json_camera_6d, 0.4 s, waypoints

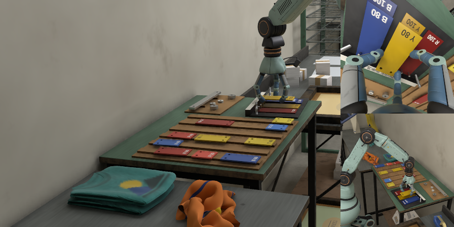R 366 -58 2015, 7 96 27, -37 28 -89, 64, tips 0 -42 147, 33 20 146, -33 20 146. Base. Camera 559, -7 -96 -27
{"arm": {"position": [0.366, -0.058, 2.015], "rotation": [0.927, 0.040, -0.372, -0.368, 0.278, -0.887], "gripper": 0.064, "thumb": [0.000, -0.042, 0.147], "index": [0.033, 0.020, 0.146], "middle": [-0.033, 0.020, 0.146]}, "base": [0.000, 0.000, 0.000]}

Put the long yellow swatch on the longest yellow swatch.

{"arm": {"position": [0.366, -0.049, 2.016], "rotation": [0.927, 0.032, -0.375, -0.368, 0.280, -0.887], "gripper": 0.049, "thumb": [0.000, -0.036, 0.146], "index": [0.031, 0.017, 0.145], "middle": [-0.032, 0.017, 0.146]}, "base": [0.000, 0.000, 0.000]}
